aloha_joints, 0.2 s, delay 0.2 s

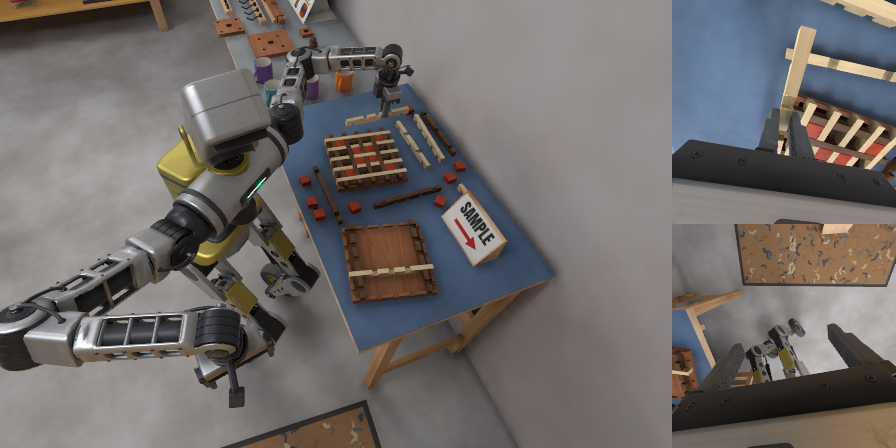R joints 2 115 14 121 -60 90 -117, 314 -345 192, 0 0 -100, -50 -86 0, 110. L joints 98 118 -86 99 -91 100 29, 193 606 88, 2 -1 -100, 75 -66 2, 13. Torso joints 345. Base. Camera 548 -437 983, -25 50 -83, 87 49 3
[1.703, 2.057, -1.508, 1.724, -1.592, 1.745, 0.509, 0.12, 0.037, 2.016, 0.240, 2.107, -1.047, 1.568, -2.034, 1.00, 0.345, 0.000, 0.000, 0.000]

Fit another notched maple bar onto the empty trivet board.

[1.672, 1.975, -1.504, 1.975, -1.512, 1.699, 0.811, 0.00, 0.036, 2.012, 0.235, 2.110, -1.052, 1.565, -2.033, 1.00, 0.347, 0.000, 0.000, 0.000]
